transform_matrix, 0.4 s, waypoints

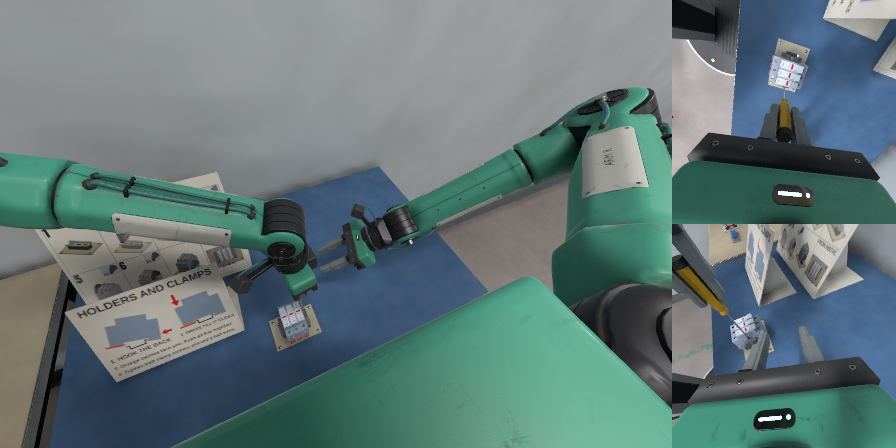R 465 -151 152, 22 84 -50, 97 -26 -1, 44. L 390 -61 199, 0 -1 -100, 99 12 0, 18. Base. Camera 126 -33 724, 58 -25 -77, -40 -92 0
right matrix: 0.138 0.965 0.222 0.465 0.484 -0.261 0.835 -0.151 0.864 -0.007 -0.503 0.152; gripper: 0.044
left matrix: -0.119 0.993 0.000 0.390 0.993 0.119 -0.011 -0.061 -0.011 -0.001 -1.000 0.199; gripper: 0.018
base: 0.000 0.000 0.000

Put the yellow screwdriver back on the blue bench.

right matrix: 0.137 0.965 0.222 0.465 0.484 -0.261 0.835 -0.151 0.864 -0.007 -0.503 0.152
left matrix: -0.471 0.882 0.003 0.390 0.882 0.471 -0.006 -0.063 -0.007 0.000 -1.000 0.230; gripper: 0.000
